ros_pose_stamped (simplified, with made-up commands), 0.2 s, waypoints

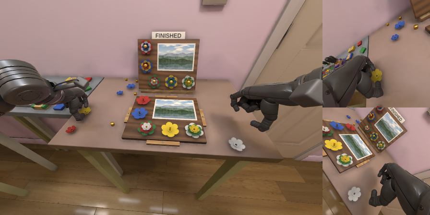R 472 -217 914, 0 0 -100, 93 36 0, 27, tips 16 18 107, 16 76 108, 6 43 75, -10 40 66, -22 39 59. L 540 321 850, 0 0 -100, -96 -27 0, 21, tips 16 -21 107, 17 -71 107, 6 -44 72, -10 -40 64, -21 -39 58. Base. Head 3 26. Camera 239 5 1169, 73 5 -68, 5 -100 -2
right_pose: {position: {x: 0.4715, y: -0.2173, z: 0.9137}, orientation: {x: 0.564, y: 0.826, z: 0.000, w: 0.000}}
right_gripper: {position: 0.0267}
right_thumb: {thumb_x: 0.0160, thumb_y: 0.0181, thumb_z: 0.1067}
right_index: {index_x: 0.0161, index_y: 0.0762, index_z: 0.1077}
right_middle: {middle_x: 0.0059, middle_y: 0.0434, middle_z: 0.0745}
right_ring: {ring_x: -0.0097, ring_y: 0.0401, ring_z: 0.0656}
right_little: {little_x: -0.0217, little_y: 0.0391, little_z: 0.0594}
left_pose: {position: {x: 0.5396, y: 0.3210, z: 0.8500}, orientation: {x: 0.797, y: -0.604, z: 0.001, w: 0.002}}
left_gripper: {position: 0.0212}
left_thumb: {thumb_x: 0.0163, thumb_y: -0.0210, thumb_z: 0.1066}
left_index: {index_x: 0.0169, index_y: -0.0708, index_z: 0.1070}
left_middle: {middle_x: 0.0062, middle_y: -0.0437, middle_z: 0.0725}
left_ring: {ring_x: -0.0096, ring_y: -0.0405, ring_z: 0.0644}
left_little: {little_x: -0.0210, little_y: -0.0394, little_z: 0.0578}
base: {forward: 0.0000, left: 0.0000, turn_left: 0.000}
head: {pan: 0.051, tilt: 0.449}

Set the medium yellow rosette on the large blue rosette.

right_pose: {position: {x: 0.4714, y: -0.2175, z: 0.9136}, orientation: {x: 0.559, y: 0.829, z: 0.002, w: 0.001}}
right_thumb: {thumb_x: 0.0160, thumb_y: 0.0181, thumb_z: 0.1066}
right_index: {index_x: 0.0159, index_y: 0.0768, index_z: 0.1076}
right_middle: {middle_x: 0.0060, middle_y: 0.0434, middle_z: 0.0738}
right_ring: {ring_x: -0.0095, ring_y: 0.0402, ring_z: 0.0652}
right_little: {little_x: -0.0211, little_y: 0.0389, little_z: 0.0594}
left_pose: {position: {x: 0.5395, y: 0.3182, z: 0.8638}, orientation: {x: 0.794, y: -0.608, z: -0.002, w: 0.001}}
left_gripper: {position: 0.0164}
left_thumb: {thumb_x: 0.0163, thumb_y: -0.0248, thumb_z: 0.1064}
left_index: {index_x: 0.0170, index_y: -0.0681, index_z: 0.1074}
left_middle: {middle_x: 0.0061, middle_y: -0.0437, middle_z: 0.0723}
left_ring: {ring_x: -0.0096, ring_y: -0.0405, ring_z: 0.0643}
left_little: {little_x: -0.0206, little_y: -0.0393, little_z: 0.0577}
base: {forward: 0.0002, left: 0.0005, turn_left: -0.001}
head: {pan: 0.053, tilt: 0.449}
